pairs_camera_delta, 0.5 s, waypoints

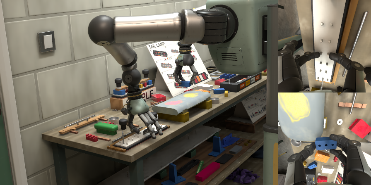R 241 -59 2083, 5 97 25, -87 -8 49, 52, tips 0 -32 145, 23 22 145, 0 38 147, -23 21 144. L 10 166 1639, 18 97 15, -76 4 64, 22, tips 0 20 129, 23 -79 144, 0 -19 131, -23 -78 144. Base. Camera 585, -6 -97 -25

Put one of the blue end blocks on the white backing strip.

R: position x=-24 y=+13 z=-50 rotation rx=-1.2 ry=-21.3 rz=-5.2 grip=-15 thumb thumb_x=+0 thumb_y=+13 thumb_z=-3 index index_x=+0 index_y=+0 index_z=+0 middle middle_x=+0 middle_y=-22 middle_z=-5 ring ring_x=+0 ring_y=+0 ring_z=+0 | L: position x=-3 y=-19 z=-7 grip=+12 thumb thumb_x=+0 thumb_y=+6 thumb_z=+0 index index_x=+0 index_y=-20 index_z=-12 middle middle_x=+0 middle_y=-6 middle_z=-1 ring ring_x=+0 ring_y=-22 ring_z=-13
